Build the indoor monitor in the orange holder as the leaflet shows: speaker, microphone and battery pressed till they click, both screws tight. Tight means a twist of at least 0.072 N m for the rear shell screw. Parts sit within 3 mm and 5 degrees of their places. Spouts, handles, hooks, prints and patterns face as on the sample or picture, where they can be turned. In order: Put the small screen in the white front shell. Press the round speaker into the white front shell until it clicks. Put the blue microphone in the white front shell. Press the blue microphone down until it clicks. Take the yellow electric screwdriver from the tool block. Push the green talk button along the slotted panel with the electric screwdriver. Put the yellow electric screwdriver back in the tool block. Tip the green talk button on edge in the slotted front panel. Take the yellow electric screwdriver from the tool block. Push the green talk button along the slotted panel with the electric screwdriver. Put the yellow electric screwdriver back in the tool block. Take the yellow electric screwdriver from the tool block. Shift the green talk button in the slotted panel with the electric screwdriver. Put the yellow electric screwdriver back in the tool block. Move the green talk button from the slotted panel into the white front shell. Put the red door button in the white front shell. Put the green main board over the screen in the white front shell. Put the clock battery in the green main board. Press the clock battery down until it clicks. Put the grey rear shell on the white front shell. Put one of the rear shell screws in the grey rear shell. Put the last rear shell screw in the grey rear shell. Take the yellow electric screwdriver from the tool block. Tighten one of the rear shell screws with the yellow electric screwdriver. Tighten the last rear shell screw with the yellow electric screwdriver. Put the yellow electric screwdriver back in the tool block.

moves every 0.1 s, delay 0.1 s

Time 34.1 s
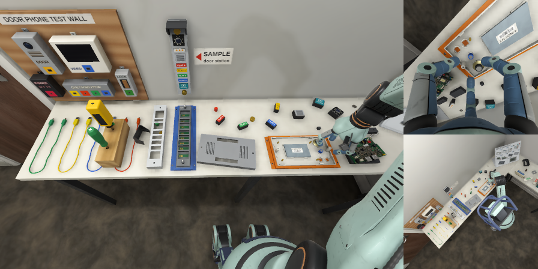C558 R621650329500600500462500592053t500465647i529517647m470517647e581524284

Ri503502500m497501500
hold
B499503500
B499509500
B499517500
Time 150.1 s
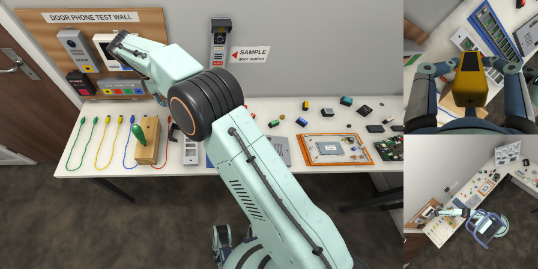C558 R473632373543590510532495405040t500470645i526514645m478512645e500558301

Rt501530485
Rt501530485
Rt501530485
Rt501530485
Rt501530485
Rt501530485
Rt501530485
Rt501530485
Rt501530485
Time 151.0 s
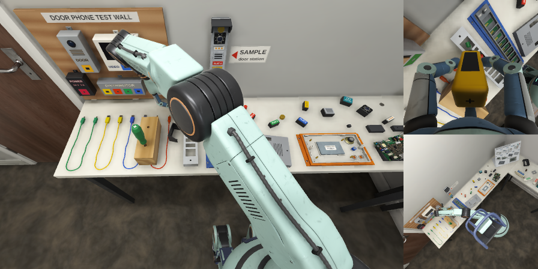C558 R472632373543590510532495405040t500470645i526514645m478512645e500558301

Rt501530485
R499499501t501530485
R498499501t501530485
Rt501530485
R499498500t501530485
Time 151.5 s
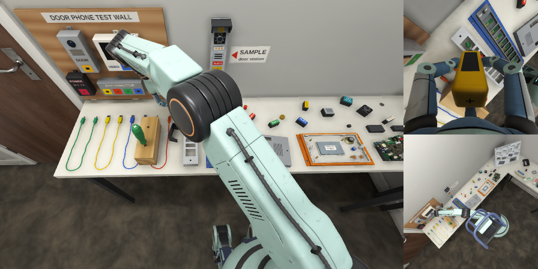C559 R472632373543590510532495405040t500470645i526514645m478512645e500559301

R500496500t501530485
R499493499t501530485
R498491498t501530485
R494493497t501530485
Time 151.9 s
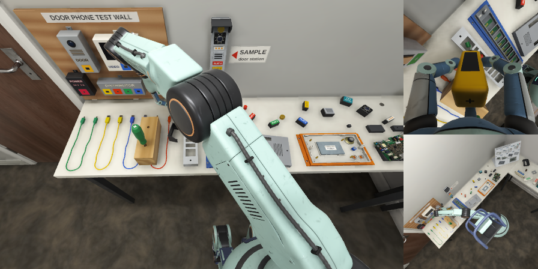C558 R471630373543590510532495405040t500470645i526514645m478512645e499558301

R490496497t501530485
R490499497t501530485
R492502498t501530485
R495505499t501530485
